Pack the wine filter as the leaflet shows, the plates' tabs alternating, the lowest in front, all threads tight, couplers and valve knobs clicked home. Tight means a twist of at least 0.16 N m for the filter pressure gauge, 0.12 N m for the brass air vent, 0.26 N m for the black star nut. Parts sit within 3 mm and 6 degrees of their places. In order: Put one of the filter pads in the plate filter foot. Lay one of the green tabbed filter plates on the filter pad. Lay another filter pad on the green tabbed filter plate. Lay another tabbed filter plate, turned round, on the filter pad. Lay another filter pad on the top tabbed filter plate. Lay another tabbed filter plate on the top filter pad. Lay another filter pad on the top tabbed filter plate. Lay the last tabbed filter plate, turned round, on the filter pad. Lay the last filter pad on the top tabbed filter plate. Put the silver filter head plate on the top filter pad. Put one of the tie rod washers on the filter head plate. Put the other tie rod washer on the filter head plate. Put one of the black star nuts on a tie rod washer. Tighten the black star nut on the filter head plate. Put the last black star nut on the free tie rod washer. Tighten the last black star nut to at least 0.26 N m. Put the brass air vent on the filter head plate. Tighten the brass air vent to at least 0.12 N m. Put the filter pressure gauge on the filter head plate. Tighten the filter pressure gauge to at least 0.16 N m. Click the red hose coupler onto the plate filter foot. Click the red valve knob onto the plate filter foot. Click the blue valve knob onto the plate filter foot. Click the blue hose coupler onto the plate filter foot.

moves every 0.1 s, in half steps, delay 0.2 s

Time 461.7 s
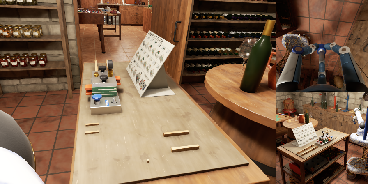C527 R525603202501600500478500402019t500482646i514508646m484509646e471523261

B500507485
B500504492
B500505497
B501510500
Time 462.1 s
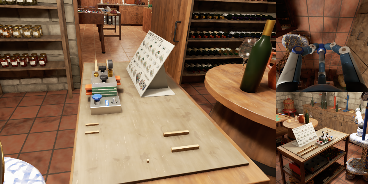C527 R517603198501600500471500404019t500482646i514508646m484509646e467523260

B502514501
B501510501
hold
hold
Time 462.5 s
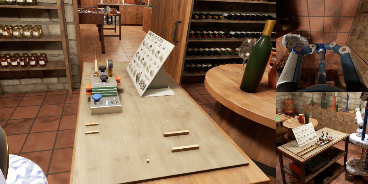C527 R516603201500600500471500404019t500482646i514508646m484509646e467523264

hold
hold
hold
R495498521500488500500
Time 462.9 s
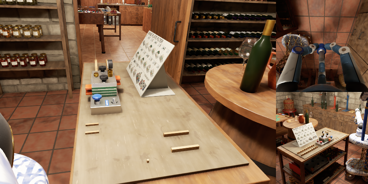C527 R516603202500600500471500404019t500482646i514508646m484509646e467523265

R491496549500474500500
R485492578500458500500
R481492599500446500500t499510495i488493493m515492492
R477490617500436500500t499511494i486492492m516491491
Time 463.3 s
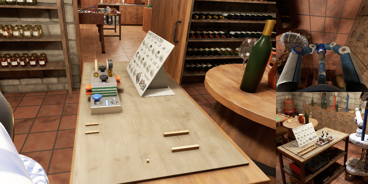C527 R515603207501600500480500402019t500482646i514508646m484509646e466519268

R477490627501432502500t499512495i485492492m517491491
R476490629501430502500
R476490629501432502500t499511495
R475490631501432502500
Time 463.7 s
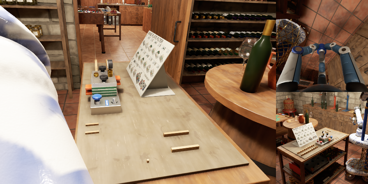C527 R511601229501600499523499403019t500483646i514508646m484509646e458504282

R476490632501432502500
R476490632501432502500
R477490631501434502500
R476492629502434503500
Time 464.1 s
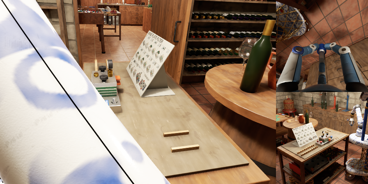C527 R505600256501600499566499425019t500483646i514508646m484510646e447493293

R477492631502434503500
R477490631501436502500
R478490628503438500500
R479492623503440500500
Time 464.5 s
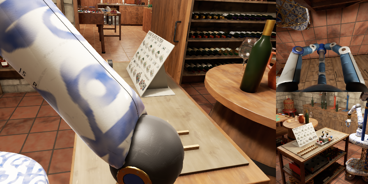C527 R500598284500600499593499464019t500483646i514508646m484510646e437487301

R482494613501444502500
R484494593501456502500
R488494568501468502500
R495496536503482500500
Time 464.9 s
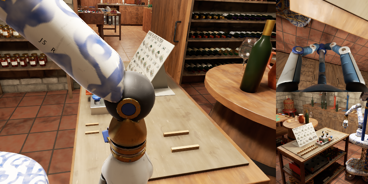C527 R496597309501600499600499507019t500483646i514508646m484510646e431485307

Rt499507497i490495496m512493494
Rt499507497
Rt499508497i490495495
R500500503t499508497
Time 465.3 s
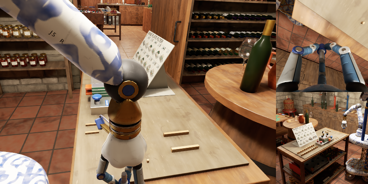C527 R494596318500600500598500522019t500483646i515508646m484510646e430484309

R497498522500494500500
R493498548500486500500
R488496578500476500500
R483494602500466500500
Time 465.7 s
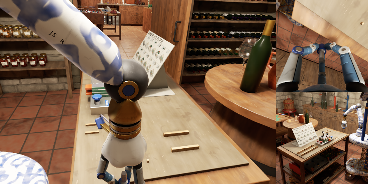C527 R494596320500600500597500523019t500482646i515508646m484509646e430484309

R481492619500458500500
R479492630501452502500t499508496
R479494633501448502500t499510495i488494494m513492493
R479494633503448500500t499511495i486494493m515491492
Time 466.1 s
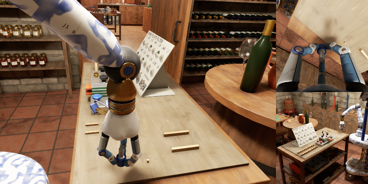C527 R491595340500600500590500545019t500482646i515508646m484509646e430485313

R479494633502446499500t499512495i484493492m516490491
R479494633502444499500
R479494633503444500500i485492492
R479494633503444500500t499511494
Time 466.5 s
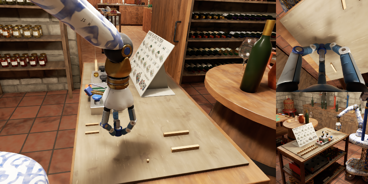C527 R486593367500600499567500575019t500483646i514509646m484509646e435488322

R479494633503442500500
R479494633503442500500
R479494630502442499500
R478494625502442499500
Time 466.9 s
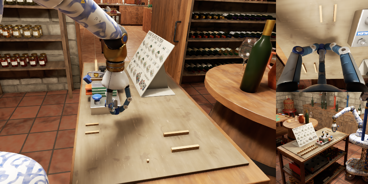C527 R481592395500600499531501595019t500483646i514508646m483509646e443495334

R481496609503448500500
R487498587503458500500
R493506555502474499500
R496512528502488499500
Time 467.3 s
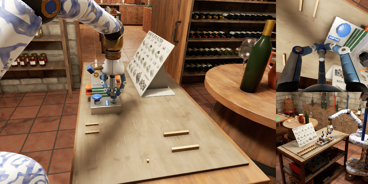C527 R477591421499600499491501600019t500483646i514508646m483509646e448506349

R499510508502496499500t499509496i488494493m515492492
Rt499507497i491495495m513494494
R500500500502500499500t499507497
Rt499508497
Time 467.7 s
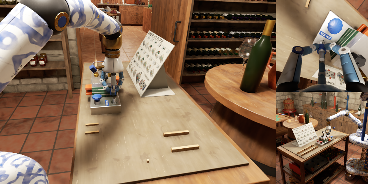C527 R475593429500600499478501598019t500483646i514508646m483509646e449512355

Rt499508497
hold
R502504499
R503508498502500499500
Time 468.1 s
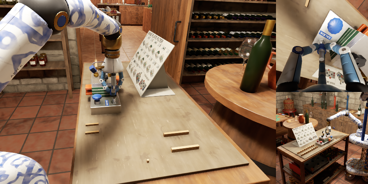C527 R475593429500600500478500598019t500483646i515508646m484510646e449511355

R505510496
R505510496502500499500
R503510498503500498500
R502508499
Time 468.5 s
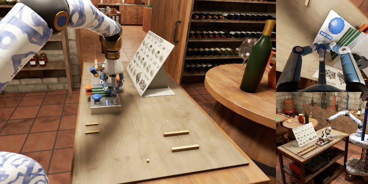C527 R476594429501600501478499598019t500483646i515508646m484510646e449511354

R500506500
R501506502
R500504500
R499504498
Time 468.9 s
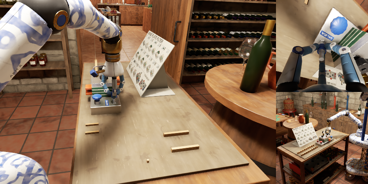C527 R476596429502600502478498598019t500483646i515508646m484510646e449511354

R500504500
R500506500
R500508500t499508496i489496495m512492493
R500508500
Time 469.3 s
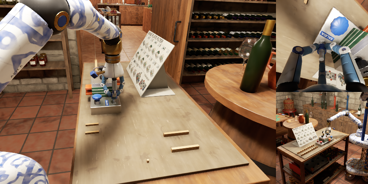C527 R476597429502600502478498598019t500483646i515508646m484510646e450511354

R500510500
R499512498t499509496i488495494m514492493
R500510497t499510495i486493493m515491492
R500510497t499507497i490495496m513492494
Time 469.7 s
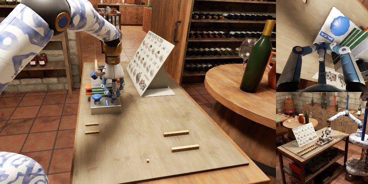C527 R476599429502600502478498597019t500483646i514509646m484510646e450512355

R500510497t499508496i488494494m514491493
Rt499510496i486493493m515490492
Rt499511495i484492491m517489490
Rt499510495
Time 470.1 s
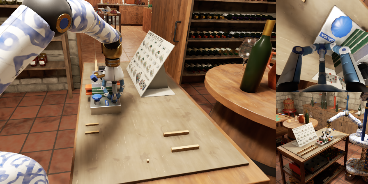C527 R476601429502600502478498597019t500483646i515509646m484510646e450512355

Rt499510495m516490491
Rt499513493i481489488m521487487
Rt499521488i472483479m530482478
R500502497t499522487i470483478m531481476
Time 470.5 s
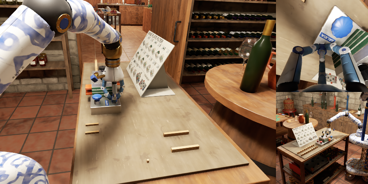C527 R476601429502600502478498597019t500484645i514509646m483510646e450512355

R500508497t499522487m532481476
R502516499t499522487
R502520499t499521487
R500526500
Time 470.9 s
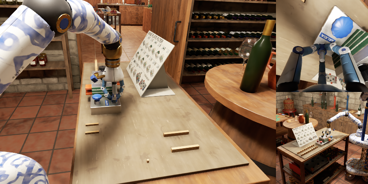C527 R476602429502600502478498597017t500485645i513509646m484510646e450513355

Rt500522487i471482477m531482478
R502522499
R500514497
R500506497
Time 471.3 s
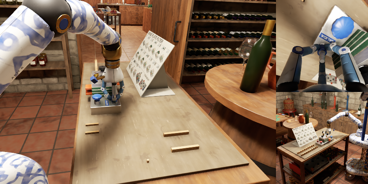C527 R476602429502600503478498597017t500485644i513508645m484510645e450513355

R502500499
R502496499
hold
hold
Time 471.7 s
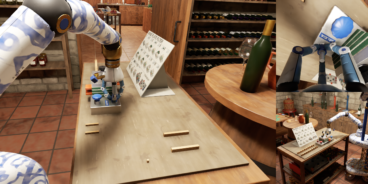C527 R476602429502600502478498598017t500485645i513508645m484510646e450513355

Rt500516491i478487486m523486486
Rt500505498i493496497m507496497
Rt500499500i501500500m499500500
R500498497t500499500i501500500m499501500
Rt500498499i501500499m499501499
Rt500498499i501500499m499500499
Rt500494501i506503500m495502500
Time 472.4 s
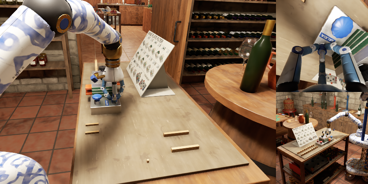C527 R476602429502600502478498598022t500483645i516510646m482511646e450513355

Rt500493501i508504500m494502500
Rt500493502
Ri503502500m499500500
R500494500
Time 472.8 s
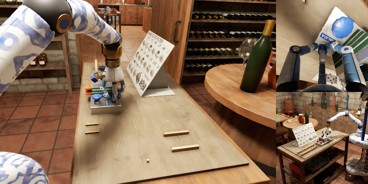C527 R476601429502600502478498598031t500478645i520512646m478513646e450512355

R500478500i500500501
R500460500t500499500
R500448500
R500448497
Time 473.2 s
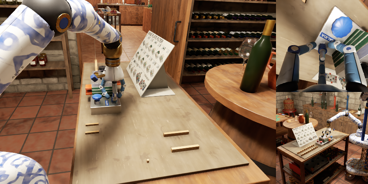C527 R476600429502600502478498598037t500474647i523514646m477514646e450512354

R495456484
R489464466
R482462441
R475454419500498500500
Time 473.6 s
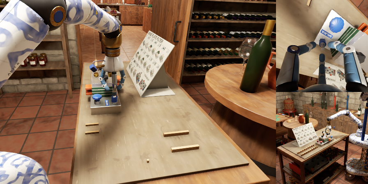C527 R476590427502600502478498598038t500473646i523514647m477513646e448508352

R465444402
R459440394
R459444401
R461450414497502502500
